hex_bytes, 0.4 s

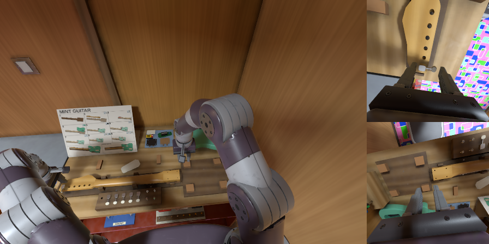R 4 640 412, 0 100 0, -99 0 -10, 30. L -598 765 325, 0 100 1, 10 1 -99, 57. Base. Camera 841, 0 70 72, 100 0 0

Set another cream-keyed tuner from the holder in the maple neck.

800800800800800800AE7AB38CE753800800800654800800800
